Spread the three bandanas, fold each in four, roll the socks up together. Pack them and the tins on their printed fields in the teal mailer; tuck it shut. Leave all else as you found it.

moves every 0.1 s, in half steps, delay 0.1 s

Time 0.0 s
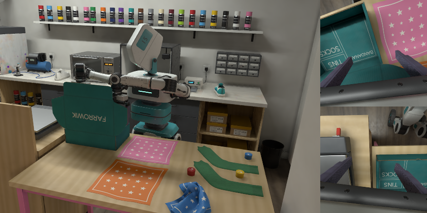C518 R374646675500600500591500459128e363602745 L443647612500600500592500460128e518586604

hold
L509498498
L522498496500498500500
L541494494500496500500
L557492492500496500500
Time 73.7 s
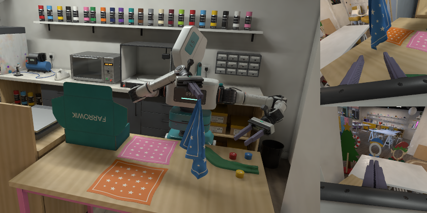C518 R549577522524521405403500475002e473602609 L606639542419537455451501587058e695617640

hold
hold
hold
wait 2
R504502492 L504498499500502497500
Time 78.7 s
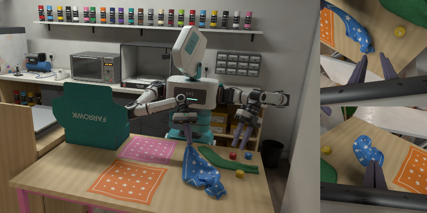C518 R546651554514565425402499482002e466629615 L598641528467589468589541520037e676599598

R483512533508502501500 L471510495493518485497
R488510527507502502500 L481506495494514489500
R492508519 L486504495498510494497
R496504508503502500500 L493502498499506496497
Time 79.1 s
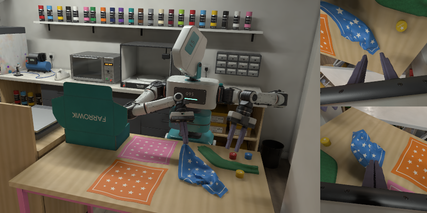C518 R542654562512570429401500483002e463630616 L592644526472591468595531505037e670597592

hold
R500500500
hold
hold
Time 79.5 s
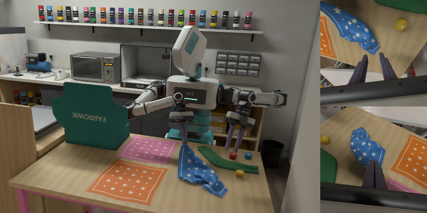C518 R542654563512571430401500484002e463630617 L591644526473591468596529503034e669597591

hold
R501492494498500501500
R500484490497498500500
R499476486494498499500
R499468478492500499500
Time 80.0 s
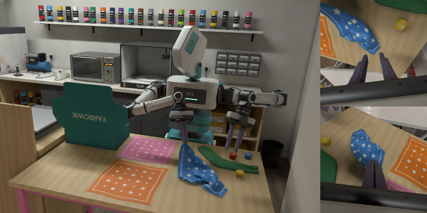C518 R542652562512570429402500483002e463630616 L591644526473591468596529503034e669597591

R497460472490500497500
R497454470490498497500
R497452470489498499500
R498452468489498499500
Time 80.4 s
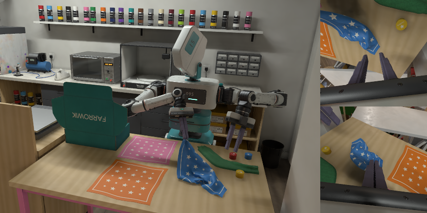C518 R541643556514564425402500482002e462626616 L591644526473591468596529503034e669597591

R498454468489498499500
R499454466490498497500
R500454464490498497500
R502458466490496497500
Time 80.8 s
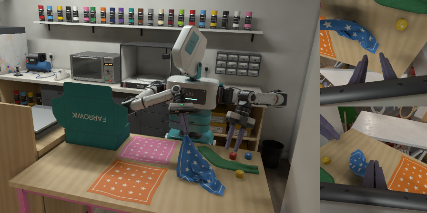C518 R541632548516558420402500480002e462623615 L591644526473591468596529503034e669597591

R502458463489496499500
R502458460489498499500
R505460461490498497500
R505460461490498497500
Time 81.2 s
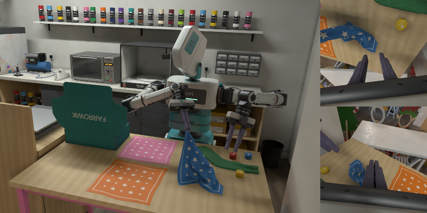C518 R541623540519552417402500478002e463620614 L591644526473591468596529503034e669597591

R502460460490496497500
R504460462490496497500
R504466466490498497500
R503470470492498499500
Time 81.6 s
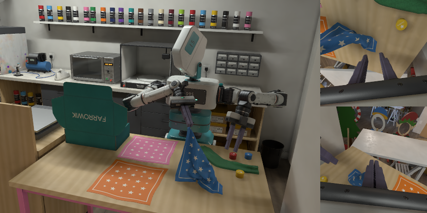C518 R542615531522546414403500476002e464617613 L591644526473591468596529503034e669597591

R501476479494498499500
R501484484496500498500
R501492492
hold
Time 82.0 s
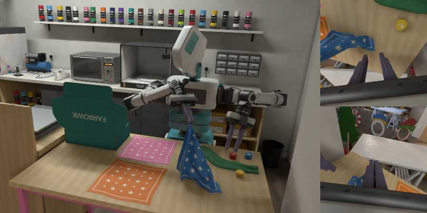C518 R542610527522542412403500475002e466616612 L591644526473591468596529503034e669597591

hold
hold
hold
hold
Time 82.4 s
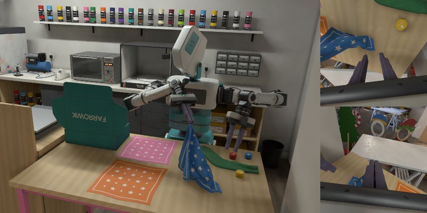C518 R543610527522542412403500475002e466616612 L591644526473591468596529503034e669597591

hold
hold
hold
hold
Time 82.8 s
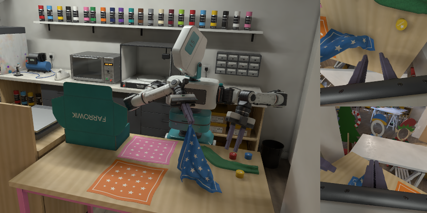C518 R542610527522542412403500475002e466616612 L591644526473591468596529503034e669597591

hold
hold
hold
hold
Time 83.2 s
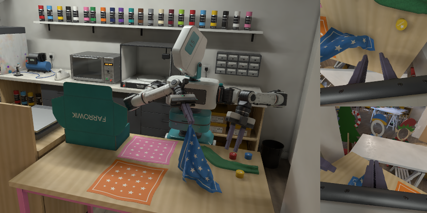C518 R542610527522542412403500475002e466616612 L591644526473591468596529503034e669597591

hold
hold
hold
hold
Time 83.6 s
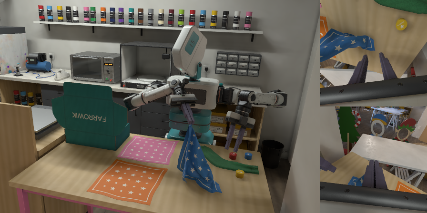C518 R542610527522542412403500475002e466616612 L591644526473591468596529503034e669597591

hold
hold
hold
hold
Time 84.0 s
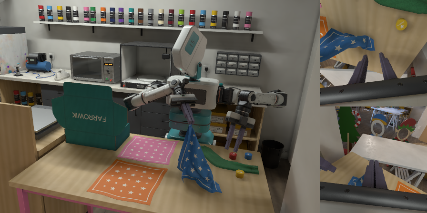C518 R542610527522542412403500475002e466616612 L591644526473591468596529503034e669597591

hold
hold
hold
hold
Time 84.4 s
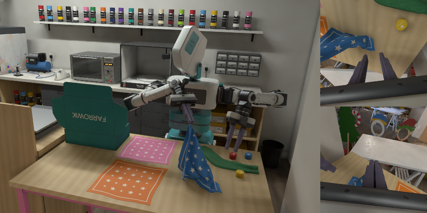C518 R542610527522542412403500475002e466616612 L591644526473591468596529503034e669597591

hold
hold
hold
hold
R499506498
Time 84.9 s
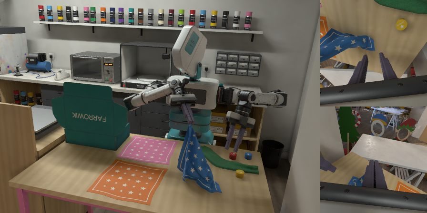C518 R542610527522542412403500475002e466616612 L591644526473591468596529503034e669597591

R496514495
R492522493500498500500
R491528492
R490534487e492514506
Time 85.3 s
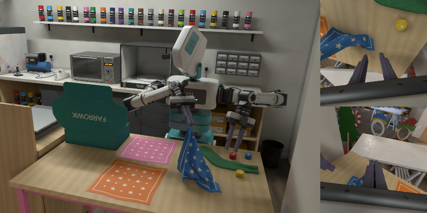C518 R542613526523542412403500475002e465617613 L591644526473591468596529503034e669597591

R488536484e490514507
R484532479501502502500
R482528476
R481526472503502500500
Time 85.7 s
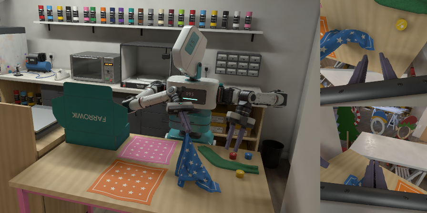C518 R539620522522543412403500475002e463621614 L591644526473591468596529503034e669597591

R477524467
R477522467503502500500
R476520468
R478520469501504502500
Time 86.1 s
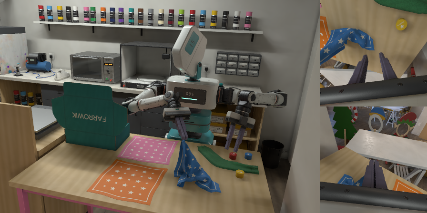C518 R534626515521544413403500476002e463623615 L591644526473591468596529503034e669597591

R477522470
R480524470502504499500
R480526470
R481528472500502500500
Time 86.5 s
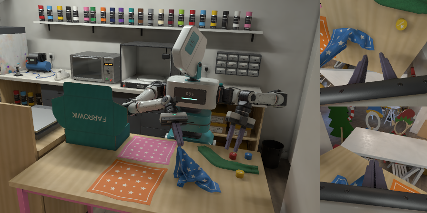C518 R529631509519546413402500479002e463624615 L591644526473591468596529503034e669597591

R480528470501504502500
R480528470
R481528472500504500500
R481528472500504500500
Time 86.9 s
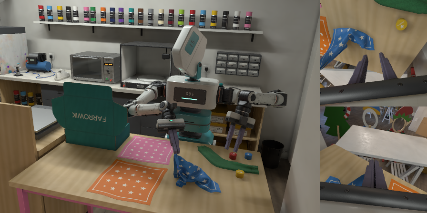C518 R525637502517547413402500481002e465626614 L591644526473591468596529503034e669597591

R481526472500504500500
R482526473
R483522478500502500500
R488516484
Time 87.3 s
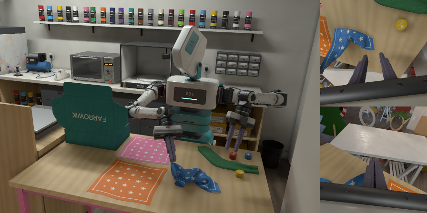C518 R521643496515547413401500483002e467628614 L591644526473591468596529503034e669597591

R494510489500502500500
R496506495
hold
hold
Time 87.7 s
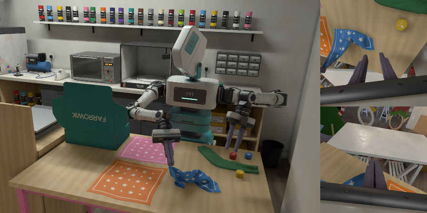C518 R519646493514547413401500484002e468629613 L591644526473591468596529503034e669597591

hold
hold
hold
hold
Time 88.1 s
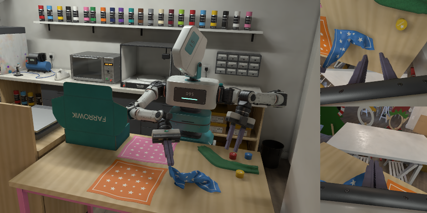C518 R519646493514547413401500484002e468629613 L591644526473591468596529503034e669597591

hold
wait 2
R499498496500502500500
R500498490
R499496486
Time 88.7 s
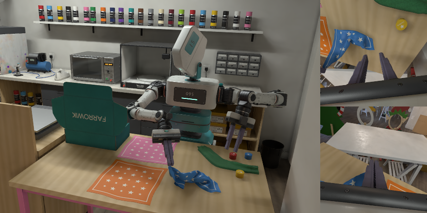C518 R519645493513547413401500485002e468629613 L591644526473591468596529503034e669597591

R497494482497502500500
R497492480
R496494475497502500500
R497492472497502500500
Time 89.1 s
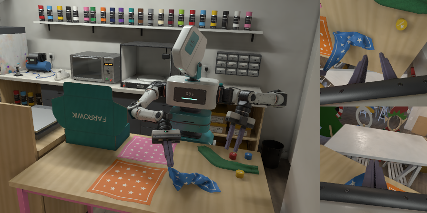C518 R518644488512546412401500486002e471628612 L591644526473591468596529503034e669597591

R498492474496502501500
R496490475496502501500
R496492475497502500500
R496492475497502500500
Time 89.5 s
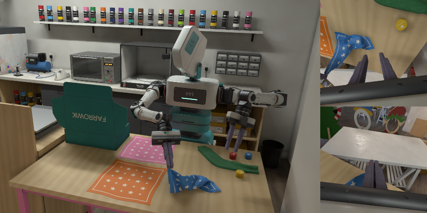C518 R517642483511543411401500487002e476626609 L591644526473591468596529503034e669597591

R496492475497502500500
R497492477497502500500
R497494480497502500500
R498494484497502500500
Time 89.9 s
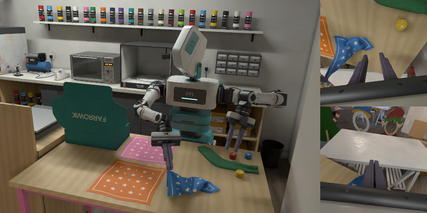C518 R517641477511542410401500488002e481623607 L591644526473591468596529503034e669597591

R497496490
hold
hold
hold
R500500500
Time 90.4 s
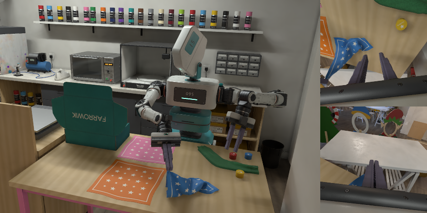C518 R516640475510541409401500489002e483622606 L591644526473591468596529503034e669597591

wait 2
L490504500498502501500
L479510499496506498500
L462516496494512495500
L449520496492516496500
L442524494489518496500
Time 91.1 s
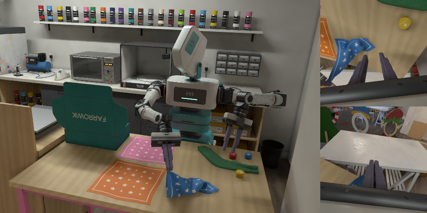C518 R516640476510541409401500489002e483622606 L587646526473590467596528497034e667597589

L438528495488520494497e466498476
L432528494488522494500e459496473
L430528493488522494500e455502471
L431530492488520494500e454504472
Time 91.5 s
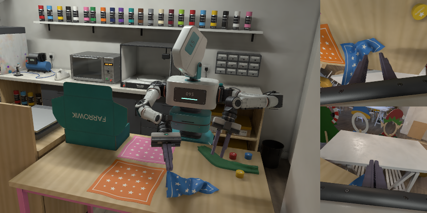C518 R516640476510541409401500489002e483622606 L573652524471589464595523480031e659597584

L432530494488520494500e456504476
L435530494489520496500
L435532494489518496500
L435536494491516494497
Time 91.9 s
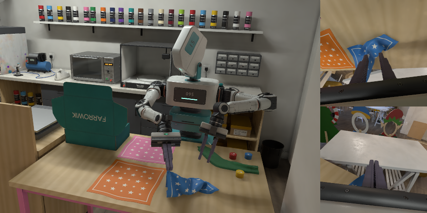C518 R516640476510541409401500489002e483622606 L558658523470587461592516464031e648598578

L435538494491516494500
L435538494492516496500
L438538495492514496496
L439538496491514494500
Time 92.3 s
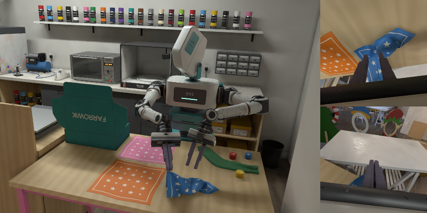C518 R516640476510541409401500489002e483622606 L544667522468586459587509452028e636601573

L439536496491514494500
L444534495492512496500
L452528496493510498500
L465522497496508498500
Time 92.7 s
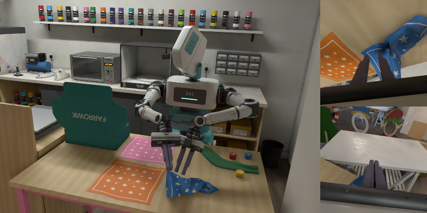C518 R516640476510541409401500489002e483622606 L530675521468584457582503443027e623605571

L476514498497506500500
L487508500
hold
hold
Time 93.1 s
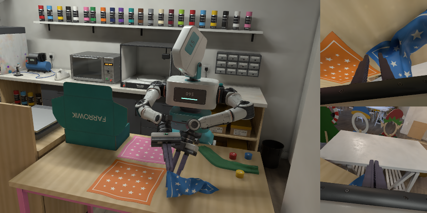C518 R516640475510541409401500489002e483622606 L524679520466584457579501439027e618608570

hold
L499502496
L497506492
L493510490499500498500
L491514489
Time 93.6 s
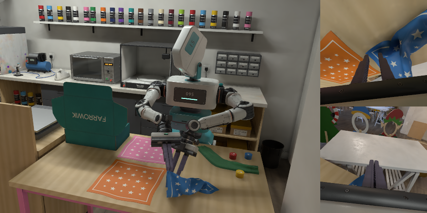C518 R516640476510541409401500489002e483622606 L524679519466584457579501439027e617608570

L490514487
L490514487502502499500
L491512489
L494508492500500500500
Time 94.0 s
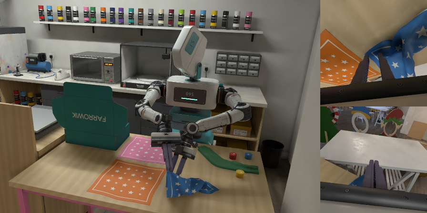C518 R516640476510541409401500489002e483622606 L522682517467584457579500439027e614610570

hold
hold
L502500499500500500497
hold
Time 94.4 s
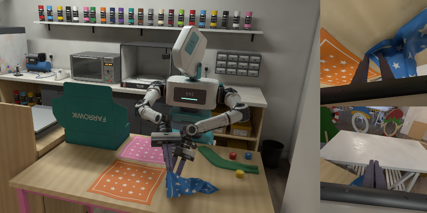C518 R516640476510541409401500489002e483622606 L521683516467584457579500439027e613611570

L500500500
L500500500500500500496
hold
L500500500500500500503
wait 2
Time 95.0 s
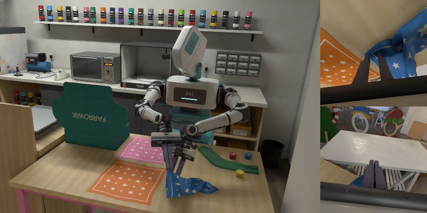C518 R516640475510541409401500489002e483622606 L521683516467584457579500439023e613611570

L500502500
L500504500
L500504500
L500506500
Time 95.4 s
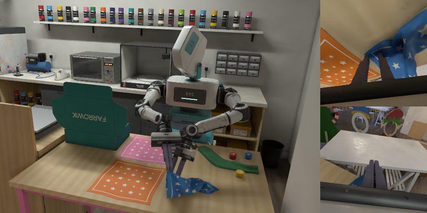C518 R516640476510541409401500489002e483622606 L521684516467584457579500439026e613611570

L500506500500500500494
L500504500
L500504500
hold
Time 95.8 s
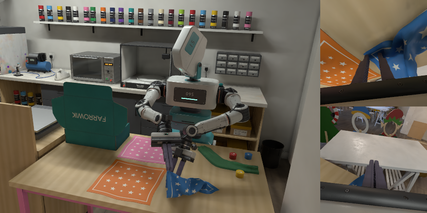C518 R516640476510541409401500489002e483622606 L521685515467584457579500439026e612612570

L500504500
L500506500
hold
hold
hold
hold
L500508500
hold
L500506500
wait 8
L500508500
hold
hold
L500506500
hold
hold
hold
hold
hold
hold
hold
L500508500
hold
hold
L500506500
hold
hold
hold
